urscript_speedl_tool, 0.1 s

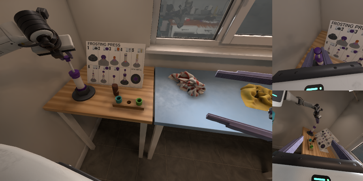R 229 205 204, -85 15 51, 41 -43 80, 128. L -359 229 502, -32 64 70, 91 0 42, 32. Base. Camera 498, 0 68 73, 100 0 0

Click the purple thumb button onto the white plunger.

speedl(in_tool([0.000, 0.000, 0.000, 0.00, 0.00, 0.00]), a=5) # right
rq_move(0) # right
speedl(in_tool([-0.019, -0.005, 0.017, 0.01, -0.06, 0.01]), a=5) # left
rq_move(209) # left
set_base([0.000, 0.000, 0.00])
